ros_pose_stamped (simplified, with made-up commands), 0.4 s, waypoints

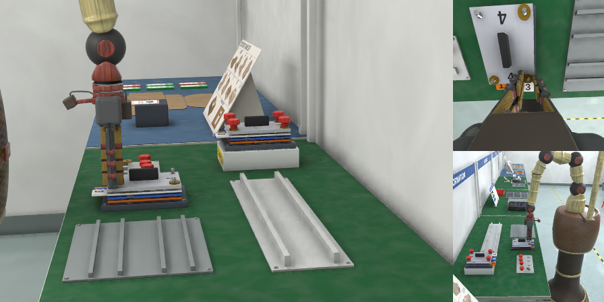R 413 15 869, -1 0 -100, -1 -100 0, 21. Base. Camera 469 -1563 1277, 12 97 -22, 99 -12 -2
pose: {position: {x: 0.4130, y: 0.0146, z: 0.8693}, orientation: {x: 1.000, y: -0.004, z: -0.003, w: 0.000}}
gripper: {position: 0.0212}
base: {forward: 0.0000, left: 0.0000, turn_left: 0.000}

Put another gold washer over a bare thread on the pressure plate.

pose: {position: {x: 0.4129, y: 0.0145, z: 0.8698}, orientation: {x: 1.000, y: -0.004, z: -0.003, w: 0.000}}
gripper: {position: 0.0364}
base: {forward: 0.0001, left: 0.0000, turn_left: 0.000}
